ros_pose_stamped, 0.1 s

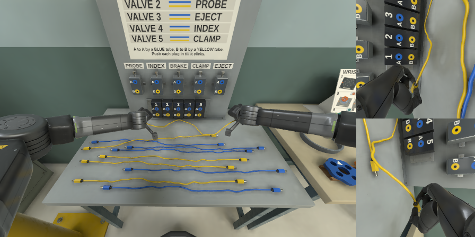R 625 -326 100, 29 -59 -76, 90 43 2, 3, tips 18 34 106, 18 59 108, 6 45 62, -10 43 55, -22 42 51. L 653 212 60, 35 56 -75, -87 50 -3, 3, tips 18 -34 105, 19 -59 107, 6 -46 62, -10 -43 55, -22 -42 50. Base. Head 0 38. Camera 112 -1 563, 75 0 -66, 0 -100 0
right_pose: {position: {x: 0.6249, y: -0.3264, z: 0.1005}, orientation: {x: 0.502, y: 0.791, z: -0.180, w: 0.300}}
right_gripper: {position: 0.0027}
right_thumb: {thumb_x: 0.0178, thumb_y: 0.0341, thumb_z: 0.1057}
right_index: {index_x: 0.0182, index_y: 0.0587, index_z: 0.1077}
right_middle: {middle_x: 0.0062, middle_y: 0.0448, middle_z: 0.0625}
right_ring: {ring_x: -0.0099, ring_y: 0.0429, ring_z: 0.0553}
right_little: {little_x: -0.0217, little_y: 0.0423, little_z: 0.0507}
left_pose: {position: {x: 0.6530, y: 0.2121, z: 0.0602}, orientation: {x: -0.474, y: 0.807, z: 0.165, w: 0.312}}
left_gripper: {position: 0.0030}
left_thumb: {thumb_x: 0.0182, thumb_y: -0.0344, thumb_z: 0.1055}
left_index: {index_x: 0.0188, index_y: -0.0592, index_z: 0.1073}
left_middle: {middle_x: 0.0063, middle_y: -0.0457, middle_z: 0.0621}
left_ring: {ring_x: -0.0099, ring_y: -0.0431, ring_z: 0.0553}
left_little: {little_x: -0.0219, little_y: -0.0419, little_z: 0.0502}
base: {forward: 0.0000, left: 0.0000, turn_left: 0.000}
head: {pan: 0.001, tilt: 0.656}

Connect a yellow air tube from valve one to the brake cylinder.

right_pose: {position: {x: 0.6225, y: -0.2763, z: 0.1203}, orientation: {x: 0.437, y: 0.836, z: -0.136, w: 0.303}}
right_gripper: {position: 0.0000}
right_thumb: {thumb_x: 0.0182, thumb_y: 0.0429, thumb_z: 0.1016}
right_index: {index_x: 0.0199, index_y: 0.0490, index_z: 0.1027}
right_middle: {middle_x: 0.0062, middle_y: 0.0448, middle_z: 0.0626}
right_ring: {ring_x: -0.0102, ring_y: 0.0425, ring_z: 0.0551}
right_little: {little_x: -0.0213, little_y: 0.0423, little_z: 0.0511}
left_pose: {position: {x: 0.6442, y: 0.2004, z: 0.0650}, orientation: {x: -0.409, y: 0.847, z: 0.124, w: 0.316}}
left_gripper: {position: 0.0000}
left_thumb: {thumb_x: 0.0182, thumb_y: -0.0424, thumb_z: 0.1016}
left_index: {index_x: 0.0204, index_y: -0.0503, index_z: 0.1023}
left_middle: {middle_x: 0.0063, middle_y: -0.0457, middle_z: 0.0614}
left_ring: {ring_x: -0.0101, ring_y: -0.0428, ring_z: 0.0551}
left_little: {little_x: -0.0215, little_y: -0.0418, little_z: 0.0507}
base: {forward: -0.0001, left: 0.0001, turn_left: 0.000}
